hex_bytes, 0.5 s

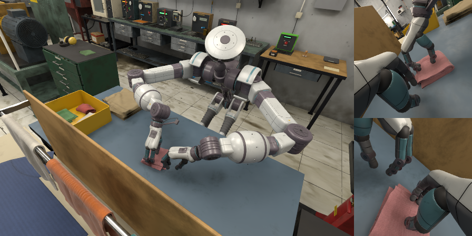R -84 792 678, -1 100 -2, -37 -2 -93, 44, tips 21 26 153, 30 89 154, 6 90 155. L 21 760 592, -20 98 5, 96 21 -20, 24, tips 22 -36 153, 30 -80 154, 6 -81 154. Base. Camera 825, 3 61 79, 100 -5 0

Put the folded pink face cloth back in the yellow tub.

8077FE86D81980C7FFB4280C85D7F37FF7CF7F88007DD7F7800800800800800800CC7800800800800800800800800800800800800
